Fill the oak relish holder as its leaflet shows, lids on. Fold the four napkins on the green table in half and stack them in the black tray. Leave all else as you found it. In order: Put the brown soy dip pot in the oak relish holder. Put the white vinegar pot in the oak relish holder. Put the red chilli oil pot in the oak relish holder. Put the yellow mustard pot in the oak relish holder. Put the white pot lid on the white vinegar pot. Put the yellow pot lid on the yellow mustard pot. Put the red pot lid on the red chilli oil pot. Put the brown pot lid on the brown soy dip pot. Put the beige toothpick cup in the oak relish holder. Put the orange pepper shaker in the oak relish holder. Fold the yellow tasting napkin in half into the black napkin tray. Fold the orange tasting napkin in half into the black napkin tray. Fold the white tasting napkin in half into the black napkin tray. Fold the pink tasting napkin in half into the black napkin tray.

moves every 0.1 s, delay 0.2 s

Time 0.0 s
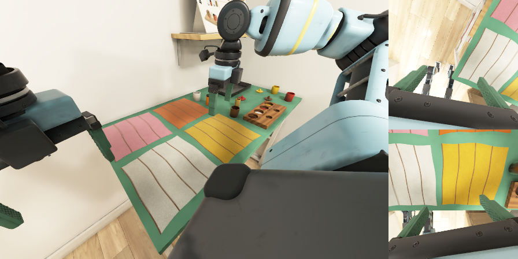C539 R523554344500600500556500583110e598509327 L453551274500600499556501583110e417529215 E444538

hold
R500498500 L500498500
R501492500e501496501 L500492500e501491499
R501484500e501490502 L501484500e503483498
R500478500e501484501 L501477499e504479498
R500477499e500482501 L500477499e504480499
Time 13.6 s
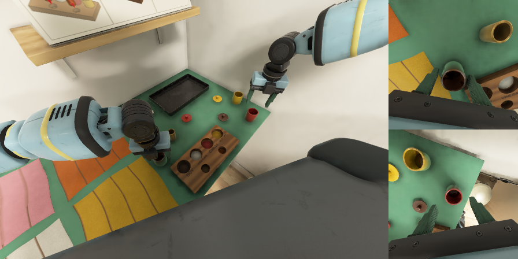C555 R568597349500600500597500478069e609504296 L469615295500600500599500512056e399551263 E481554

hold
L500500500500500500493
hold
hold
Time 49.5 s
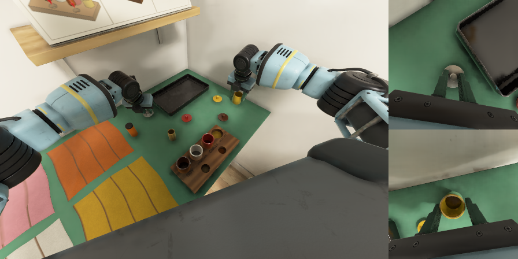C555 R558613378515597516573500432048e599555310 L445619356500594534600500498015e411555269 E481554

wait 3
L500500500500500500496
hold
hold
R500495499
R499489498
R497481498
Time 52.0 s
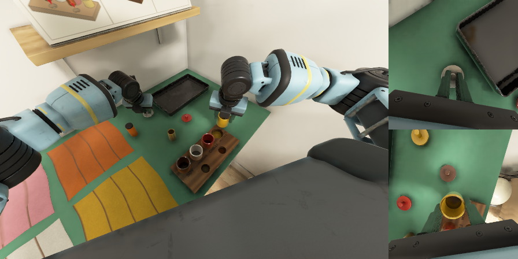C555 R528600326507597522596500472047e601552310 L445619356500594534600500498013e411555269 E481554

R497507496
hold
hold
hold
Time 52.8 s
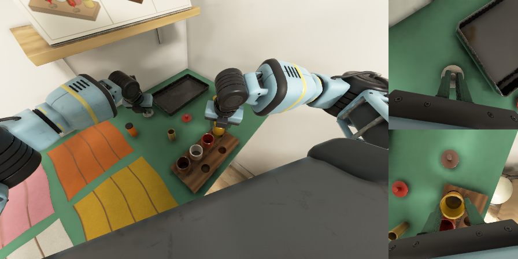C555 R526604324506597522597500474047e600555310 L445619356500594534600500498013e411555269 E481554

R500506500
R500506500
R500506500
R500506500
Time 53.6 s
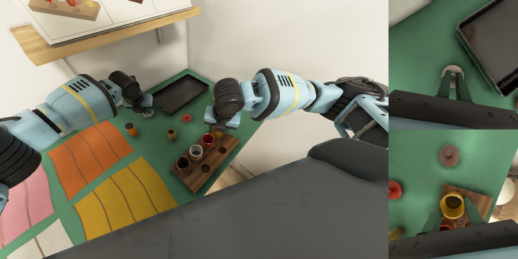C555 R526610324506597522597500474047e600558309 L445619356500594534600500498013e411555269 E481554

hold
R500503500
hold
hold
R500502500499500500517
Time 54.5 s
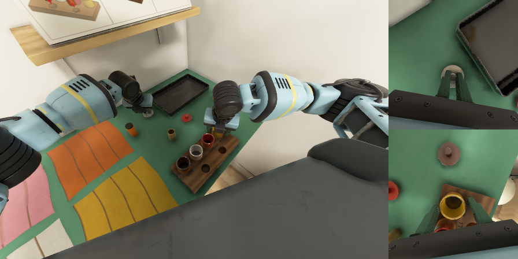C555 R526611324506598521597500474064e600558309 L445619356500594534600500498013e411555269 E481554

hold
R500494500e501494501 L501497499
R500488500e501491502 L503492498
R500481501e501490502 L506487494e495490499
R501477504500500500496 L511485488e493487499
R502479516499501501500 L519484481
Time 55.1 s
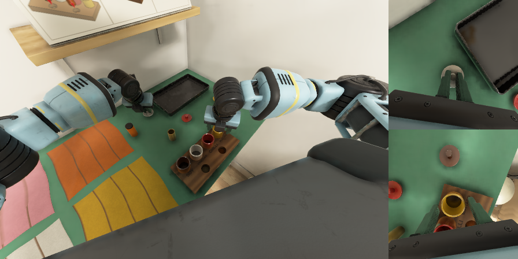C555 R526605324506598521597500474064e600555310 L447615354500594535600500498013e410553269 E481554

R503487528497502501494 L526486475
R505495538496502501500 L529486473499501500500
R505501543496502501494 L530485473499502500500
R505503544496502501500 L529484473500504500500
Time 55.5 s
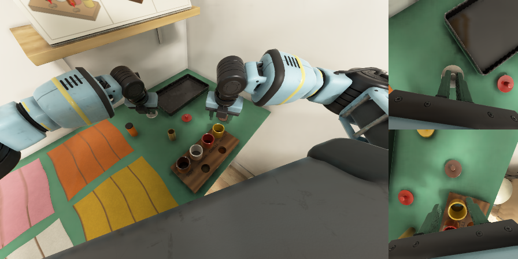C555 R528600338505599517596500472050e600552310 L458608343501594534600500497013e406548268 E481554

R505503544495502502495e490497505 L529484472500507500500e499489500
R505502545496502502500e487496506 L529484472499508500500
R506502546496502502495e482498507 L530485472499508500500
R506503546496503501500e477499508 L530491471
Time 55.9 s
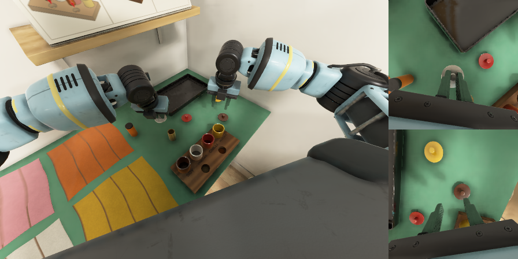C555 R530601357503600509595500469039e596551312 L471601331504594534599500487013e406544268 E481554

R505503545496503501496e472498509 L530496471500502500500
R504504543497502501500e468499509 L530500470
R504505539497502501500e466497507 L530500470
R503509527498501501500 L531501469
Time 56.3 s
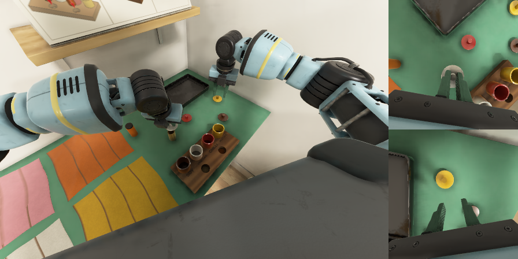C555 R533603377501600501594500465035e584551316 L485599318505594534599500484013e409542270 E481554

R502511515 L530501470
R501512507 L525502474
R500509503 L520502481
R499505500 L513502488
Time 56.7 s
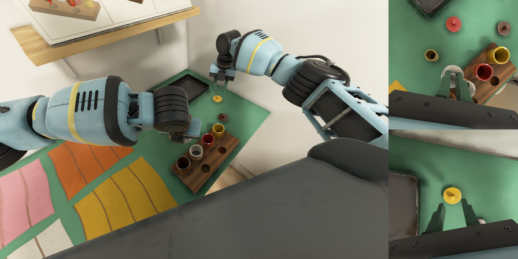C555 R534607383500600500593500464035e575552317 L495600307505594534599501484013e417543273 E481554

L508502493
L504501496
hold
hold
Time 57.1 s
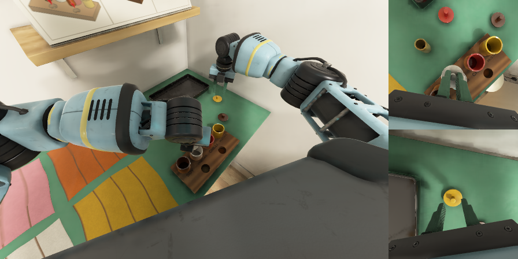C555 R533608383500600500593500464035e575552317 L500600303505594534599500484013e420544274 E481554

hold
L503502497
L507503493
L509504491
L508505493
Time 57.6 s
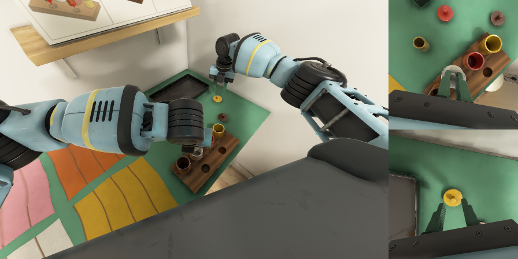C555 R533608383500600500593500464035e575552317 L501601301505594534599500484013e422545275 E481554

L504505496
L501504499
hold
hold
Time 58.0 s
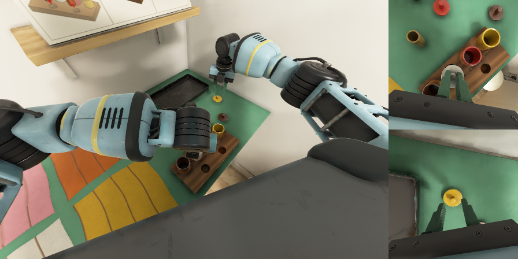C555 R533608383500600500593500464035e575552317 L503603299505594534599500484013e423546275 E481554

hold
L500501500
L500502499e500498500
L500503499e500498500
L501502500
L500503500
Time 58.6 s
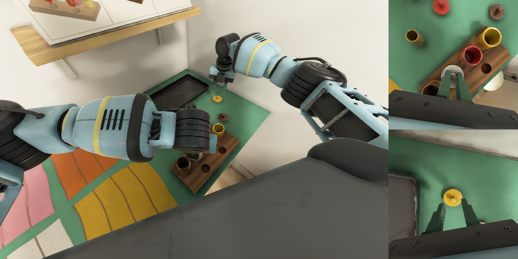C555 R533608383500600500593500464035e575552317 L503604299505594534599500484013e424546275 E481554

L500503500
L500503500
L500502500
L500502500
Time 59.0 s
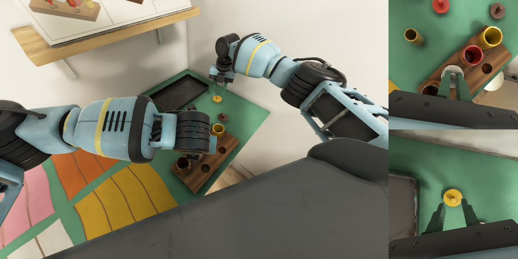C555 R533609383500600500593500464035e575552317 L503605299505594534599500484013e424547275 E481554

L500503500
hold
hold
L500503499
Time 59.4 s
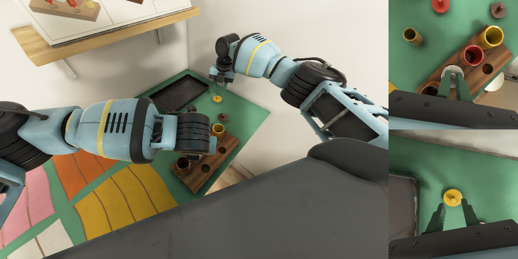C555 R533609383500600500593500464035e575552317 L503606300505594535599500484013e424547275 E481554

L500504499
L500506499
L500507499
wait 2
L500505499
L500502499
L500499499
L500497499
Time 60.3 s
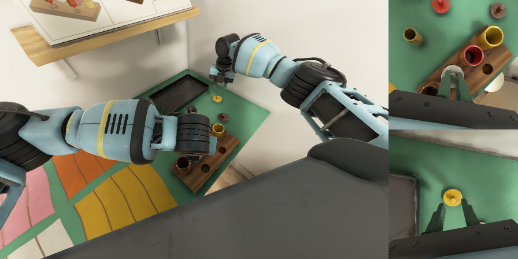C555 R533609383500600500593500464035e575552317 L503606299505594535599500484013e424547275 E481554

L500497499
L500498500
hold
hold
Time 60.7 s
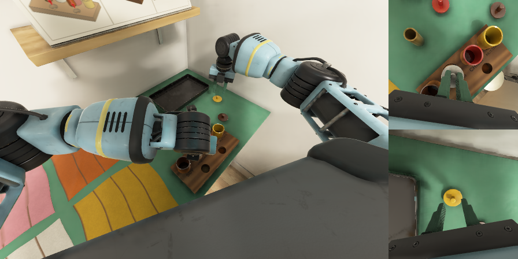C555 R533609383500600500593500464035e575552317 L503605299505594534599500484013e424547275 E481554

L500501500
L500503500
L500504500
L500503500500500500517
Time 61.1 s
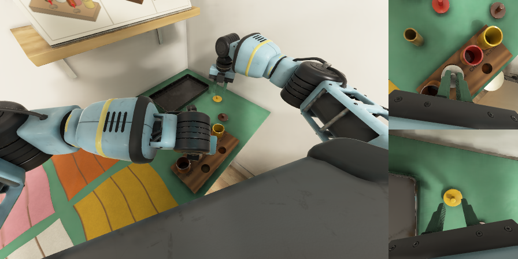C555 R533609383500600500593500464035e575552317 L503606299505594534599500484013e424547275 E481554

hold
L500502500499500500500
hold
hold
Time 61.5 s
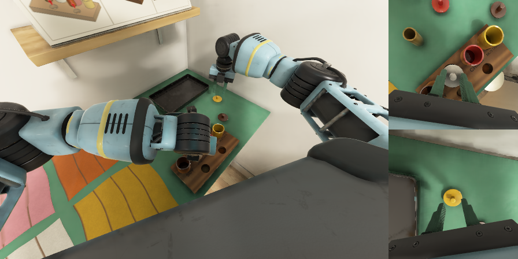C555 R533609383500600500593500464035e575552317 L503606299505594534599500484030e424547275 E481554

hold
R500505500 L499496500
R499510500 L499490500500500500503
R499513499 L498483500
R499512499 L493480501500500500506
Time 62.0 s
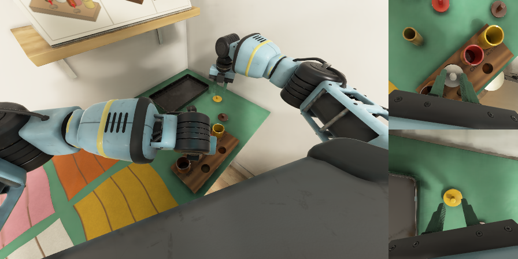C555 R533610383500600500593500464035e575553317 L503605299505594534599500484030e423546275 E481554

R499512500 L480484503500499500500e480488494
R499512500 L466491504500498500504e468491489
R500510500 L458497505500498500500e463496485
R500506500500500500493 L455501506500498500504e462500482
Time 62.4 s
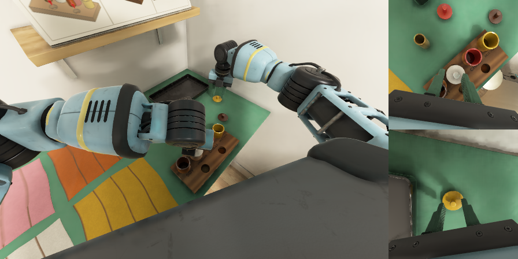C555 R533616382500600500593500464035e574556317 L497598300505594534599500485041e415542273 E481554

L454502506500497500500e462500479
R500500500500500500493 L454502505500497500504e464500477
R500500500500500500493 L454502506500498500500
R500501500500500500493 L454504506499498500500
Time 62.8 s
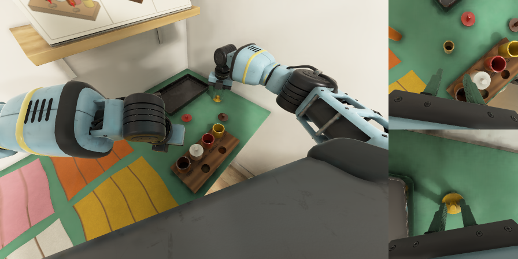C555 R533617382500600500593500464024e574557317 L477597303504594534599500489049e398542263 E481554

R500500500500500500493 L454506507499498500500
R500500500500500500493 L454507507499498500500
R500500500500500500495 L455508507498498501500e478500476
L456508508498498501500e482499478
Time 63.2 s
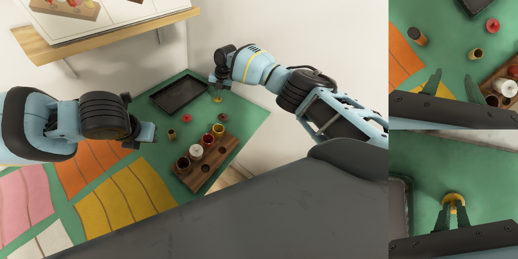C555 R533618382500600500593500464013e574557317 L454600306503594533600500492049e384544251 E481554

R500500500500500500495 L462507514e487502483
L469507519499499500500e493503491
R500500500500500500504 L479506522e500503500
L488504522e504502505
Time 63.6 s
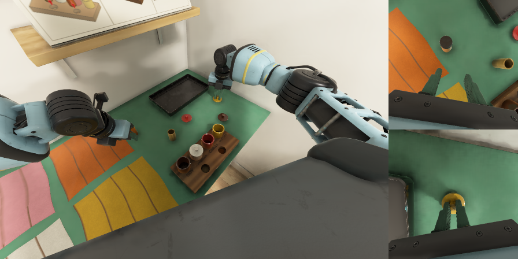C555 R533618382500600500593500464013e574557317 L437604312502595531600500494049e379544244 E481554

L494503517e504499506
R500501500 L496502509e502500503
L498500504
L499499502
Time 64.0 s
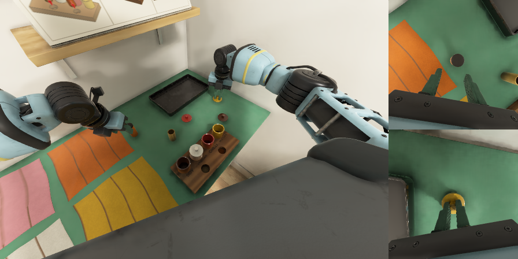C555 R533617382500600500593500464013e574557317 L433605319502595530600500494049e380544246 E481554

hold
hold
R500496500
R500492500
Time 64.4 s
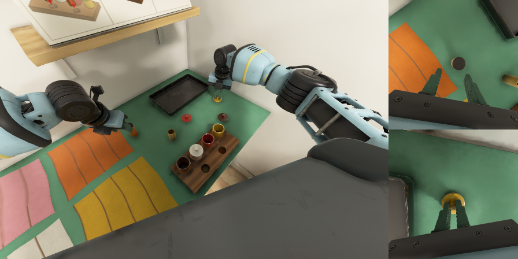C555 R533618382500600500593500464013e574557317 L433605319502595531600500494049e380545246 E481554

R500486498
R499481494
R498481483499499500500
R497483471
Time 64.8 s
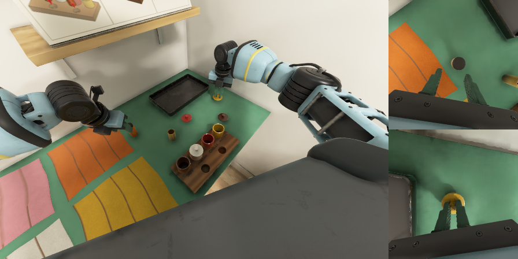C555 R532611380500600501593500464013e576554317 L433605319502595531600500494049e380545246 E481554

R497486463499498500500e531496494
R496488459e528496494
R495488458499498500500e525497493
R495487458499498500500
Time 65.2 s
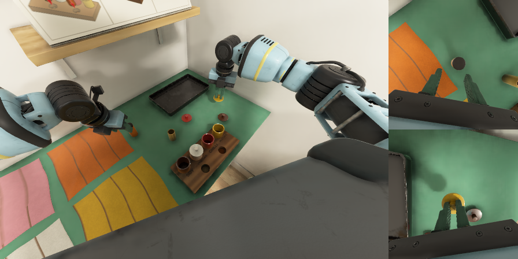C555 R531604364500600501594500467013e589553315 L433605319502595531600500494049e380545246 E481554

R495488458499498500500
R495490458499498500500
R496493458
R496497460499499500500
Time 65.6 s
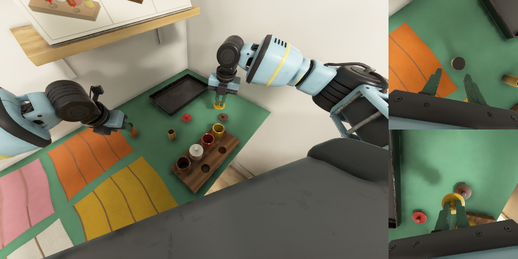C555 R529600348500600501595500470013e597552312 L433605319502595531600500494049e380544246 E481554

R497500466
R497502473e505498498
R498502482e503497499
R499500490e502500499
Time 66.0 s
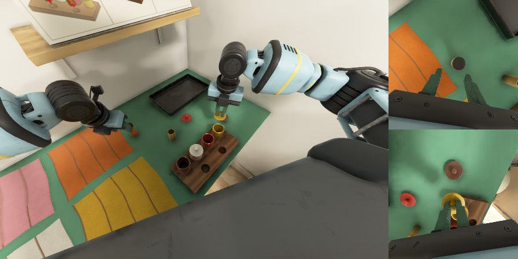C555 R527600332500600500596500471013e601552310 L433605319502595531600500494049e380544246 E481554

R499500495
hold
hold
hold
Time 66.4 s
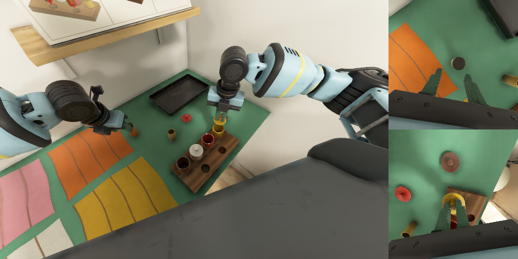C555 R527600330500600500596500471013e601553310 L433605319501595531600500495049e380545246 E481554

R499502493
R498504487
R498505486
R498505487
R499504492
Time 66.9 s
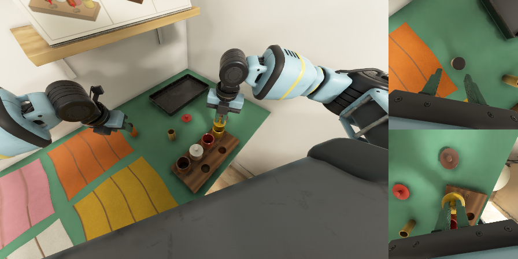C555 R526601326500600500596500471013e601554310 L433605319502595531600500494049e380545246 E481554

R499503498
R500502500
R500501500
hold
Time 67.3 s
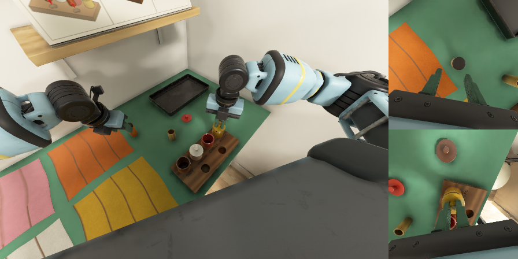C555 R526602324500600500596500471013e601554309 L433605319502595531600500494049e380545246 E481554

hold
R500501500
R500503500
R500504500
R500504501
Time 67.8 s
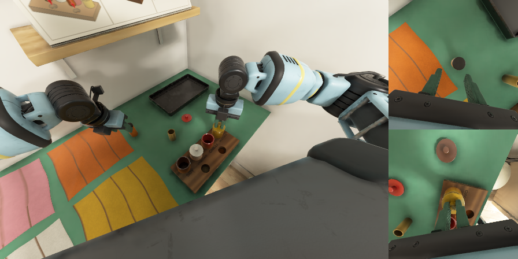C555 R526603324500600500596500471013e601555309 L433605319502595531600500494049e380545246 E481554

R500504500
R500504500
R500504500
R500503500
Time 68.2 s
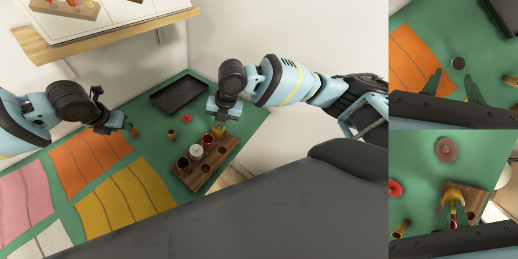C555 R526605324500600500596500471013e601556309 L433605319502595531600500494049e380545246 E481554

R500504499
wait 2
R500503500499500500519
R500502500
hold
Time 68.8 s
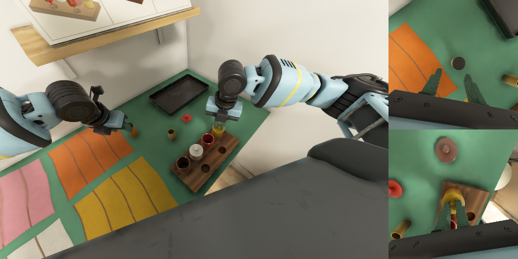C555 R526605324500600500596500471016e601556309 L433605319502595531600500495049e380545246 E481554

hold
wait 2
R500496499
R500490499
R499484501500499500500
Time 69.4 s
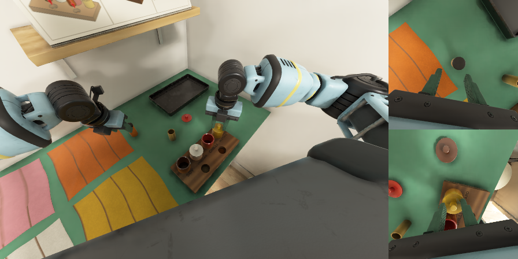C555 R526605324500600500596500471032e601555309 L433605319502595531600500494049e380545246 E481554

R496482504500497500500
R488486509500492500500
R482494514500487500500
R479499516500485500500
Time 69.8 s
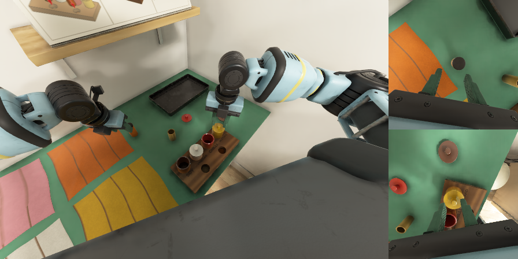C555 R523598326500600500597500477032e598553311 L433605319501595531600500495049e380545246 E481554

R477501517500484500500e476497509
R476503518501485500500e476498508
R475504519501487501500e475499507
R472508521500491500500
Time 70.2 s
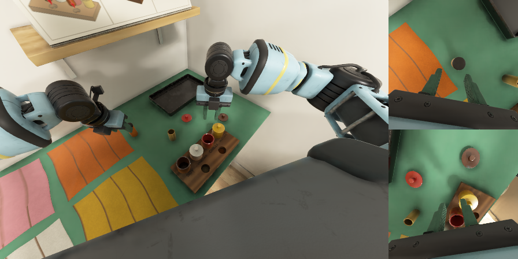C555 R513598333500600500600500500032e588552315 L433605319501595531600500495049e380544246 E481554

R469511524500496500500
R468514524
R470514522
R477514517501500500500
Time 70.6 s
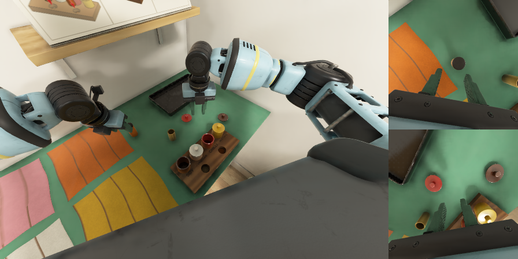C555 R502601342500600499600500509032e573553317 L433605319501595531600500495049e380544246 E481554

R485513512
R492511506
R497508501
R500505500
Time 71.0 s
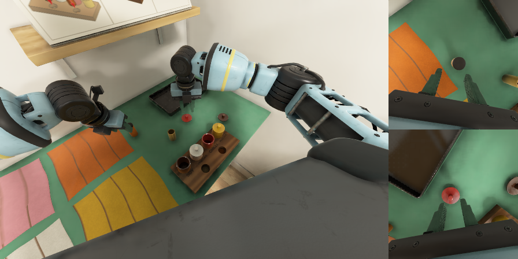C555 R493608349500600500600500509032e563555317 L433605319501595531600500495049e380544246 E481554

hold
hold
hold
R500506499
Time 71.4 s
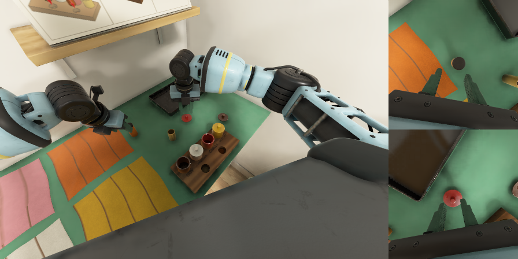C555 R493609349500600500600500509032e563556317 L433605319502595531600500494049e380544246 E481554

R499513499
R499516499
R499515499
R500512499
